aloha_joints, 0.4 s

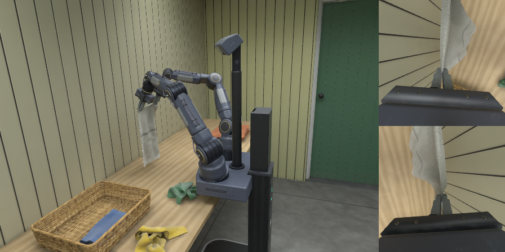R joints 18 26 50 69 -51 75 -64, 593 -220 1259, 50 -1 -86, 86 1 50, 4. L joints -36 42 3 51 -36 76 -52, 597 -26 1258, 49 0 -87, -87 0 -49, 4. Torso joints 568. Base. Camera -357 1399 1612, 38 -88 -28, -92 -39 -5
[-0.636, 0.726, 0.046, 0.897, -0.620, 1.326, -0.899, 0.04, 0.315, 0.460, 0.875, 1.207, -0.897, 1.306, -1.124, 0.03, 0.568, 0.000, 0.000, 0.000]

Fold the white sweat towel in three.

[-0.637, 0.724, 0.045, 0.900, -0.622, 1.324, -0.898, 0.02, 0.316, 0.459, 0.875, 1.208, -0.898, 1.304, -1.123, 0.02, 0.568, 0.000, 0.000, 0.000]
